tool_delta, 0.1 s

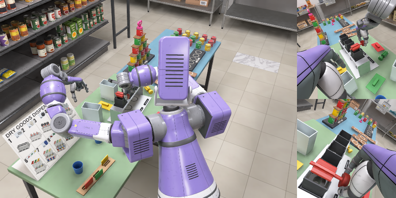R -99 1049 1318, -7 100 3, 39 0 92, 17, tips 14 23 124, 15 66 126, 7 45 63, -10 43 55. L -342 938 1176, 26 96 -15, -50 0 -87, 55, tips 15 1 124, 15 -94 125, 6 -43 74, -10 -40 66. Base. Camera 1248, 2 63 78, 100 -3 0

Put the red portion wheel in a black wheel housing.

R499500517500500500485t503518496i502482494m500500500r500500500 L500500500t500500500i500500500m500499499r500500499 B500500500
